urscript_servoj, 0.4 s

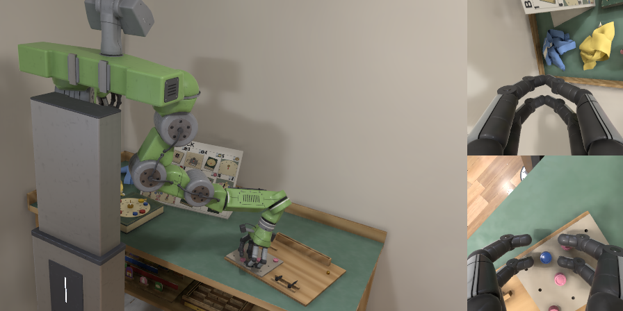R joints 42 -28 82 28 46 -127 -43, 298 -390 836, -24 24 -94, 70 71 0, 34, tips 19 -25 131, 18 25 130, -18 25 130, -18 -25 131. L joints 35 -10 95 48 67 -134 14, 530 425 1190, 52 1 -85, -84 17 -51, 0, tips 19 4 146, 18 -5 145, -18 -5 146, -18 4 146. Torso joints 782. Base. Camera -1028 -926 1816, 84 40 -37, 46 -88 9
servoj([0.7409, -0.4901, 1.4387, 0.4808, 0.8087, -2.2251, -0.7422]) # right
rq_move(187) # right
set_thumb([0.019, -0.025, 0.131]) # right
set_index([0.018, 0.025, 0.130]) # right
set_middle([-0.018, 0.025, 0.130]) # right
set_ring([-0.018, -0.025, 0.131]) # right
servoj([0.6191, -0.1743, 1.6560, 0.8395, 1.1766, -2.3310, 0.2358]) # left
rq_move(255) # left
set_thumb([0.019, 0.004, 0.146]) # left
set_index([0.018, -0.005, 0.145]) # left
set_middle([-0.018, -0.005, 0.146]) # left
set_ring([-0.018, 0.004, 0.146]) # left
set_torso([0.782])
set_base([0.000, 0.000, 0.0000])

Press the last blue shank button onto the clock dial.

servoj([0.7388, -0.4621, 1.3835, 0.4812, 0.7811, -2.1810, -0.7679]) # right
rq_move(240) # right
set_thumb([0.019, -0.011, 0.130]) # right
set_index([0.018, 0.012, 0.130]) # right
set_middle([-0.018, 0.012, 0.130]) # right
set_ring([-0.018, -0.012, 0.130]) # right
set_thumb([0.019, -0.026, 0.126]) # left
set_index([0.018, 0.034, 0.116]) # left
set_middle([-0.018, 0.034, 0.116]) # left
set_ring([-0.018, -0.035, 0.116]) # left
set_base([0.000, 0.000, 0.0002])
